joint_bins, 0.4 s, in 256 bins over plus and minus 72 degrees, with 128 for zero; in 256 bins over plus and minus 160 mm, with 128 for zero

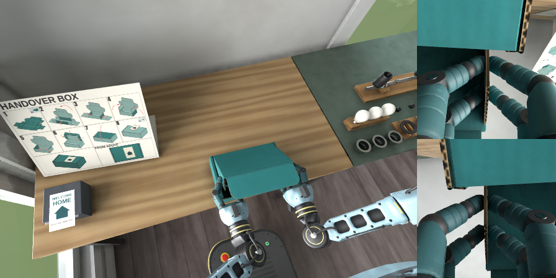R joints 23 26 -105 86 -59 -91 37, 380 -108 899, 98 -7 -16, 8 100 5, 0, tips 19 -7 131, 19 6 130, -19 6 131, -19 -7 130. L joints 3 28 -77 86 -79 -71 32, 387 106 897, 99 1 -17, -1 100 -5, 0, tips 18 7 130, 19 -6 130, -19 -7 130, -19 6 130. Torso joints 877. Base. Camera 231 214 1607, 40 -14 -91, -28 -96 2

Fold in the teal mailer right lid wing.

128 128 128 128 128 128 128 0 128 120 133 128 139 137 128 139 137 128 118 136 128 128 128 128 128 128 127 0 128 128 128 128 128 128 128 128 128 128 128 128 128 128 128 128
